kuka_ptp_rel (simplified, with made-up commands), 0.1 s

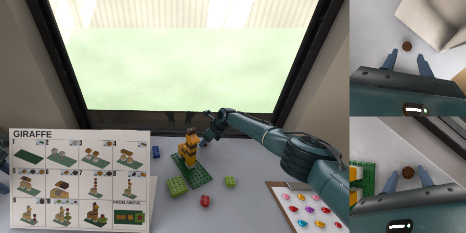R joints 77 13 -88 34 97 -59 -33, 686 -127 762, 26 30 -92, 77 -64 1, 51. L joints 88 87 -99 77 104 -77 -78, 391 570 815, 9 -18 -98, -91 -41 0, 51. Torso joints 302. Base. Camera 119 4 1253, 85 4 -52, 4 -100 0

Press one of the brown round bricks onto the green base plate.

R: PTP_REL {A1 -0.03, A2 0.31, A3 -0.07, A4 0.63, A5 -0.15, A6 0.32, A7 0.27}
